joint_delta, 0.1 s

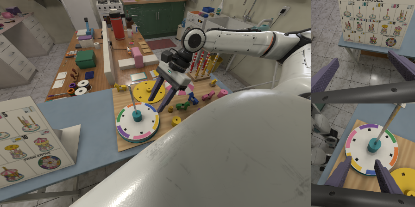R joints 97 82 -96 128 111 -67 -43, 349 -212 145, 5 50 -86, 100 -8 1, 60. L joints 125 116 -53 137 117 -110 26, 234 420 351, 64 0 -76, 0 -100 0, 128. Torso joints 394. Base. Head -37 52. Camera 130 -46 496, 49 -38 -78, -61 -80 0

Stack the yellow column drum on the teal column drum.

R481629502551513467420500 L500500500500499500500500 B500500500 E501500
